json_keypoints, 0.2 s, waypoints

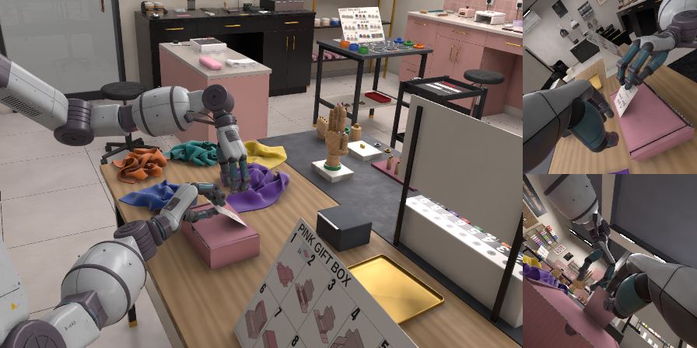R 590 -43 136, 87 16 -46, 41 28 87, 4, tips 22 47 152, 30 70 154, 6 73 154. L 681 45 141, 0 -6 -100, -6 100 -6, 32, tips 21 -31 153, 30 -84 154, 6 -84 154. Base. Camera 165 -1106 794, 42 79 -44, 89 -46 3
{"right": {"points": [485.4, -62.9, 191.2, 585.1, -46.6, 125.3, 594.8, -40.0, 146.0], "thumb": [22.2, 47.0, 152.3], "index": [29.7, 69.8, 154.1], "middle": [6.0, 72.6, 154.0]}, "left": {"points": [680.5, 52.1, 260.5, 679.2, 71.6, 139.2, 682.2, 19.3, 142.1], "thumb": [20.9, -31.3, 152.8], "index": [29.7, -84.0, 154.4], "middle": [6.0, -84.3, 154.2]}, "base": [0.0, 0.0, 0.000]}

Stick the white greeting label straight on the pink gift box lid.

{"right": {"points": [476.4, -63.6, 178.4, 574.4, -47.3, 110.0, 584.6, -40.8, 130.2], "thumb": [22.1, 47.2, 152.3], "index": [29.8, 70.4, 154.1], "middle": [6.0, 73.0, 154.0]}, "left": {"points": [680.2, 52.1, 260.4, 678.8, 71.6, 139.2, 681.8, 19.4, 142.1], "thumb": [21.2, -31.7, 152.8], "index": [29.7, -84.2, 154.4]}, "base": [-0.1, 0.0, 0.000]}
